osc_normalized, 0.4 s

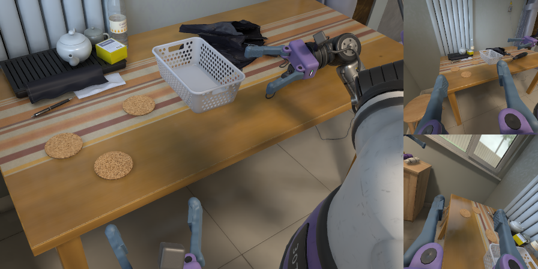R 278 -393 1035, 84 53 -7, 53 -82 22, 100. L 384 72 1059, 43 -90 -7, -87 -43 22, 100. Camera 278 376 1506, 12 -74 -67, -98 -20 5

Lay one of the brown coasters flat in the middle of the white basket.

[0.109, -0.054, -0.030, 0.006, 0.028, -0.042, -1.00, 0.000, 0.000, 0.000, 0.000, 0.000, 0.000, -1.00]
